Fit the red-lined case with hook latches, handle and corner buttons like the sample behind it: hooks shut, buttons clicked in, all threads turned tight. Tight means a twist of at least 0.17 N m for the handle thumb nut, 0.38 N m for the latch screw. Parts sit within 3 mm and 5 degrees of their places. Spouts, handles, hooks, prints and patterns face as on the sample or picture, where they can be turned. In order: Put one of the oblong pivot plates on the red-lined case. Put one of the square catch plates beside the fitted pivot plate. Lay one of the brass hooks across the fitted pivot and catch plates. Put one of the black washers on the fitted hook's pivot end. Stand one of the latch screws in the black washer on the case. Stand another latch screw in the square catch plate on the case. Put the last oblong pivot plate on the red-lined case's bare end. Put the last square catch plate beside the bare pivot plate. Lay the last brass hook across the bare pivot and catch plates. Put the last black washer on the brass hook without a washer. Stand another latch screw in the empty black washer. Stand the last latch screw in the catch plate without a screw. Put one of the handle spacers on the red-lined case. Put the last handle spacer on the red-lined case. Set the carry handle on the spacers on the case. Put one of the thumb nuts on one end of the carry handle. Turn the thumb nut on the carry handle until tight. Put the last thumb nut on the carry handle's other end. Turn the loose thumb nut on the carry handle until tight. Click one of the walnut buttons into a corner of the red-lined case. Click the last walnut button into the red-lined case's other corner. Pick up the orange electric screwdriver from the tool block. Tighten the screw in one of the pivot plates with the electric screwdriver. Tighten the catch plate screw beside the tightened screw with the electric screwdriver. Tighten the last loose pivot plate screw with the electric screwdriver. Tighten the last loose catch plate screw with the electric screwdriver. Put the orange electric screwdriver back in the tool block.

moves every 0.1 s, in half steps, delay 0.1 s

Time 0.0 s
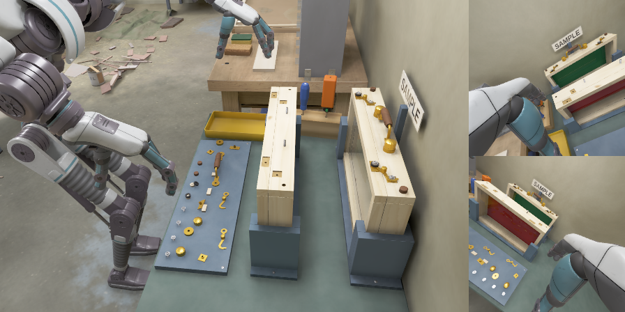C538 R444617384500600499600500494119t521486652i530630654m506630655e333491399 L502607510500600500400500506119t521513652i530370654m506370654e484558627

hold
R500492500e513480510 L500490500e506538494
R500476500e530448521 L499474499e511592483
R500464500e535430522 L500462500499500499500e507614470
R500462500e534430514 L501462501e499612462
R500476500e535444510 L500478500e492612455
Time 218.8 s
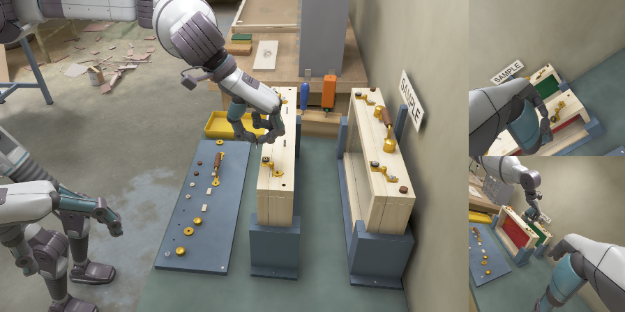C538 R430609340528596510590470532119t521486652i530630654m506630655e281555321 L510623417499600500401499515000t524454632i527431635m509445584e440577527

L516522499
L504518499
L500512500
hold
hold
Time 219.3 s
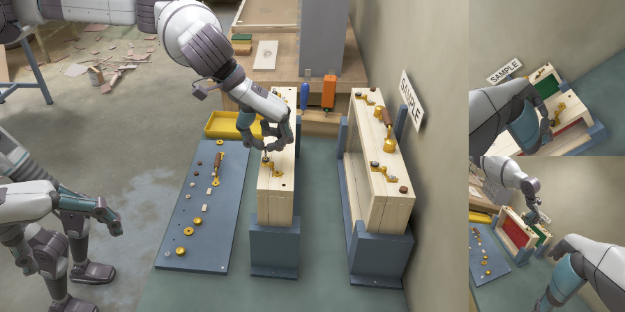C538 R429608340528596510590470532119t521486652i530630654m506630655e281555321 L512626417500600500401500515000t524454632i527431635m509445584e439579527

hold
L499504499494500503500
L499506499489500503500
hold
hold
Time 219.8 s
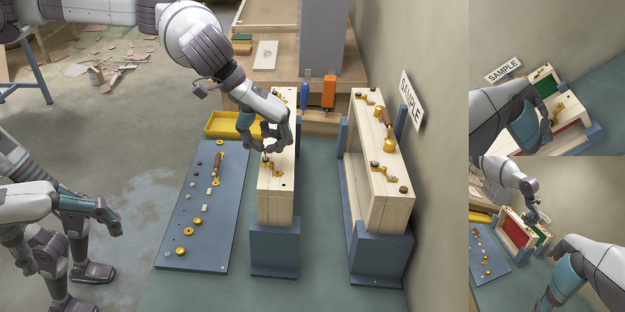C538 R430609340528596510590470532119t521486652i530630654m506630655e281555321 L511627416499600495401500515000t524454632i527431635m509445584e439581529

L501500501499500501500
L500500500
hold
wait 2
L500502500
hold
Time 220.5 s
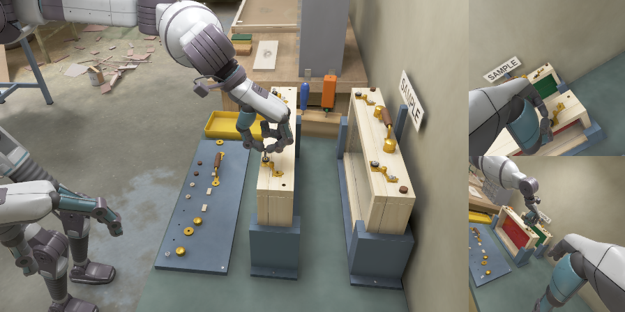C538 R429608340528596510590470532119t521486652i530630654m506630655e281555321 L511627416498600494401499515000t524454632i527431635m509445584e439581529

L499504499
hold
L500502500
L500502500
L500504500
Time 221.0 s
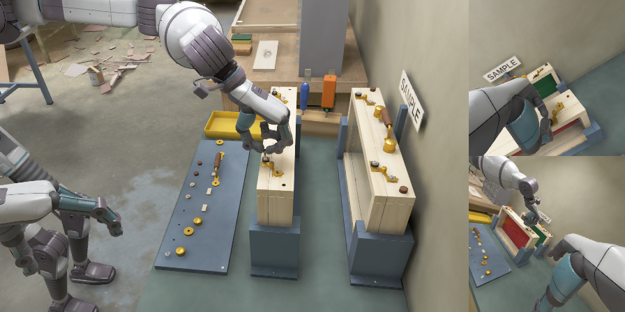C538 R429608340528596510590470532119t521486652i530630654m506630655e281555321 L511627416498600494401499515000t524454632i527431634m509445584e439582529

L500506500
L500500500
hold
hold
hold
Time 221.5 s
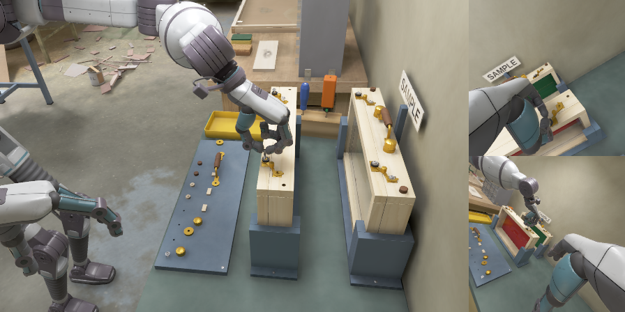C538 R430609340528596510590470532119t521486652i530630654m506630655e281555321 L511627416498600494401499515000t524454632i527431634m509445584e439582529

hold
hold
hold
L503498500
hold
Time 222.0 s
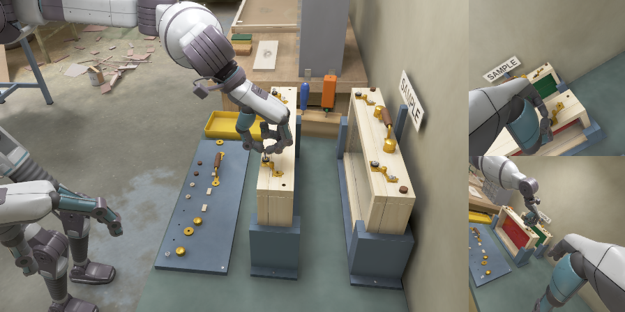C538 R429608340528596510590470532119t521486652i530630654m506630655e281555321 L511627416498600494401499515000t524454632i527431634m509445584e439582529

hold
hold
hold
Lt501499500m500500499
L503502500
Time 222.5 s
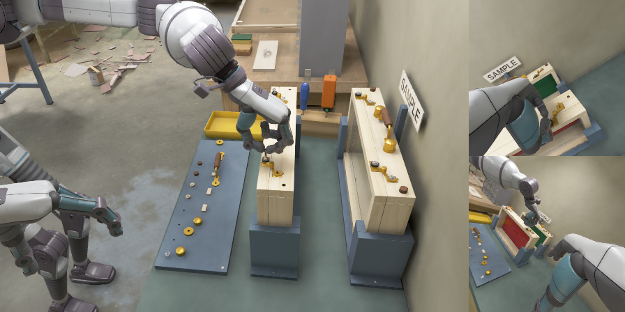C538 R429608340528596510590470532119t521486652i530630654m506630655e281555321 L511627416498600494401499515000t524454632i527432634m509445583e439582529

hold
L500502500
L499504499
L500506500
L500500500t500499500i500501500m500500501
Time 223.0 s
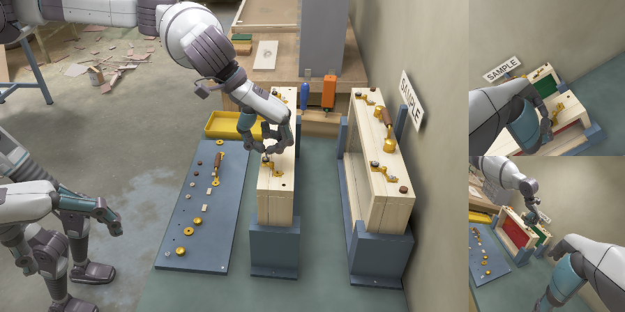C538 R429608340528595510590470532119t521486652i530630654m506630655e281555321 L512627416498600494401499515000t525454632i528432634m509445583e439582529

hold
hold
hold
hold
hold
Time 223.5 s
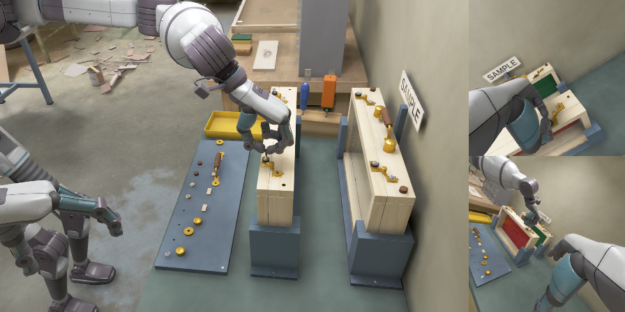C538 R429608340528596510590470532119t521486652i530630654m506630655e281555321 L512627416498600494401499515000t525454632i527432635m509445584e439582529

hold
L497500500m500500501
L494500500
hold
L500500497
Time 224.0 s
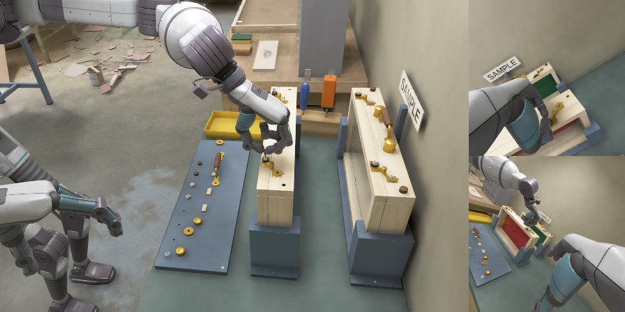C538 R430608340528596510590470532119t521486652i530630654m506630655e281555321 L511627416498600494401499515000t524454632i527432635m509445584e439582529

L503500497
L504500499
hold
L501500501
L500500503
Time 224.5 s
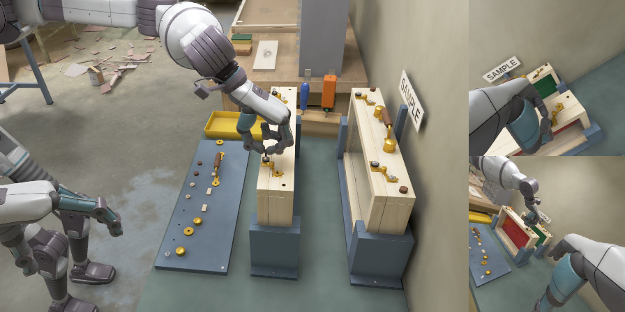C538 R430608340528596510590470532119t521486652i530630654m506630655e281555321 L511627416498600494401499515000t524454633i527432635m509445584e439582528

L499502504
hold
L499500501
L499500499m500500501
L497500497
hold
